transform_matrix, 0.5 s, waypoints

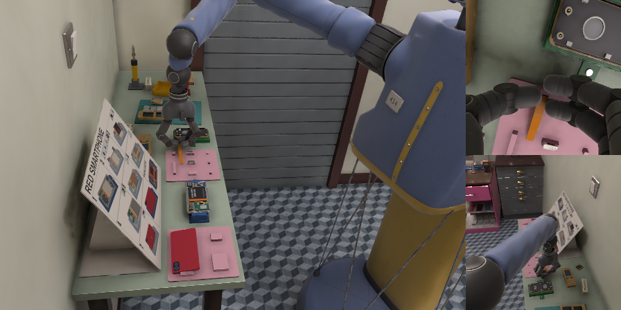R 675 -434 25, 1 1 -100, -100 1 -1, 2, tips 0 -14 159, 15 9 159, -15 13 161. Camera 998 709 800, -35 -75 -56, -92 38 7
matrix: -0.010 -1.000 0.008 0.675 -1.000 0.010 0.006 -0.434 -0.006 -0.008 -1.000 0.025; gripper: 0.002; thumb: 0.000 -0.014 0.159; index: 0.015 0.009 0.159; middle: -0.015 0.013 0.161

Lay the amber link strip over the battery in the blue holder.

matrix: -0.014 -1.000 0.008 0.676 -1.000 0.014 0.007 -0.387 -0.007 -0.008 -1.000 0.058; gripper: 0.000; thumb: 0.000 -0.012 0.158; index: 0.015 0.010 0.159; middle: -0.015 0.010 0.159
